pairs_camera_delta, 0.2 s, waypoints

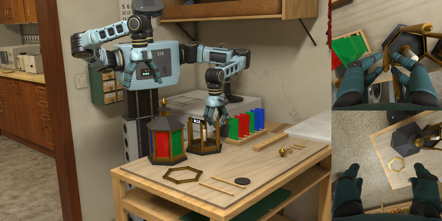R -90 -112 1496, 5 97 24, 91 -15 39, 112, tips 19 -66 131, 19 66 131, -19 66 131, -19 -66 131. L 231 58 1782, 6 97 24, -88 16 -44, 19, tips 19 17 131, 19 -18 131, -19 -17 131, -19 17 131. Base. Camera 616, -6 -97 -24

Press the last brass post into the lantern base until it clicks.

R: position x=+0 y=+0 z=+0 rotation rx=+0.1 ry=+0.0 rz=+0.0 | L: position x=+7 y=+31 z=+1 rotation rx=-0.1 ry=+0.0 rz=+0.0 grip=+1 thumb thumb_x=+0 thumb_y=+0 thumb_z=+0 index index_x=+0 index_y=+0 index_z=+0 middle middle_x=+0 middle_y=+0 middle_z=+0 ring ring_x=+0 ring_y=-1 ring_z=+0 | base forward=+0 left=+0 turn_left=+0.0
